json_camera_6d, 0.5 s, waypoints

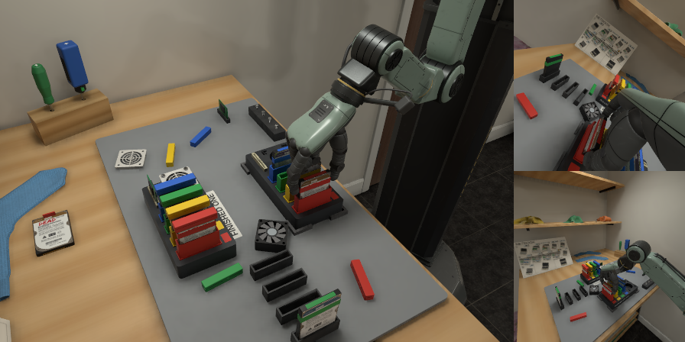R 112 18 805, 2 78 63, -89 30 -35, 46, tips 19 12 149, 19 101 150, 8 54 76, -13 50 68. Base. Camera 649, 0 -76 -65
{"arm": {"position": [0.112, 0.018, 0.805], "rotation": [0.460, 0.549, -0.698, -0.888, 0.301, -0.348], "gripper": 0.046, "thumb": [0.019, 0.012, 0.149], "index": [0.019, 0.101, 0.150], "middle": [0.008, 0.054, 0.076], "ring": [-0.013, 0.050, 0.068]}, "base": [0.000, 0.000, 0.000]}

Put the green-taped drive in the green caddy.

{"arm": {"position": [0.107, 0.026, 0.735], "rotation": [0.460, 0.554, -0.694, -0.888, 0.302, -0.347], "gripper": 0.066, "thumb": [0.019, -0.002, 0.149], "index": [0.020, 0.113, 0.150], "middle": [0.008, 0.053, 0.089], "ring": [-0.013, 0.048, 0.079]}, "base": [0.000, 0.000, 0.000]}
